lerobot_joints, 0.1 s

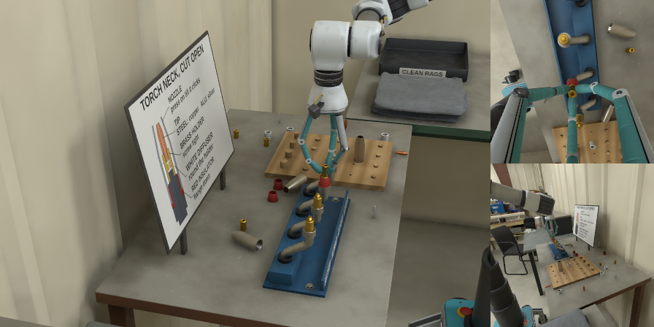R joints 68 -1 -86 89 68 -94 133, 484 188 167, -1 0 -100, 72 -70 -1, 10, tips 0 -11 199, 10 6 199, -9 6 199. Torso joints 502. Base. Camera 394 1449 869, 18 -86 -48, -98 -20 -2
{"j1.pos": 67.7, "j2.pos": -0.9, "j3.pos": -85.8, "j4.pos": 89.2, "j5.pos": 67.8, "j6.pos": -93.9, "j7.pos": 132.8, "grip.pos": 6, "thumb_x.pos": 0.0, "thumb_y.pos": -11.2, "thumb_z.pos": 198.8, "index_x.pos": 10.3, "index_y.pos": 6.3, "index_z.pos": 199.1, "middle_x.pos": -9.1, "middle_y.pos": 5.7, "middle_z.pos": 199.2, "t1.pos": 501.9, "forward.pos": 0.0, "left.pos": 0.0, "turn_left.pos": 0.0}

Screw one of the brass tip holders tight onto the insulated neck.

{"j1.pos": 66.0, "j2.pos": -1.1, "j3.pos": -84.1, "j4.pos": 89.3, "j5.pos": 65.5, "j6.pos": -95.6, "j7.pos": 150.8, "grip.pos": 5, "thumb_x.pos": 0.0, "thumb_y.pos": -12.2, "thumb_z.pos": 198.8, "index_x.pos": 11.3, "index_y.pos": 6.3, "index_z.pos": 199.1, "middle_x.pos": -10.1, "middle_y.pos": 5.7, "middle_z.pos": 199.2, "t1.pos": 501.9, "forward.pos": 0.0, "left.pos": 0.0, "turn_left.pos": 0.0}
